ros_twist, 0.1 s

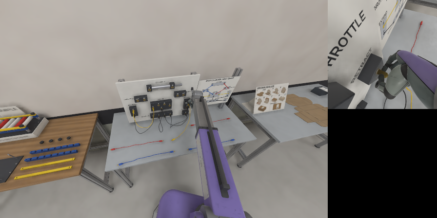R 861 134 207, 20 65 -73, 43 -73 -54, 0, tips 19 36 104, 19 59 104, 7 33 70, -8 29 63, -17 31 56. Base. Camera 37 189 920, 70 15 -70, 21 -98 0

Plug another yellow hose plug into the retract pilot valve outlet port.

twist: {linear: {x: -0.003, y: 0.001, z: 0.003}, angular: {x: 0.00, y: 0.00, z: 0.00}}
gripper: {position: 0.001}
thumb: {thumb_x: 0.000, thumb_y: 0.000, thumb_z: 0.000}
index: {index_x: 0.000, index_y: 0.000, index_z: 0.000}
middle: {middle_x: 0.000, middle_y: 0.000, middle_z: 0.000}
ring: {ring_x: 0.000, ring_y: 0.000, ring_z: 0.000}
little: {little_x: 0.000, little_y: 0.000, little_z: 0.000}
cmd_vel: {linear: {x: 0.000, y: 0.000}, angular: {z: 0.00}}
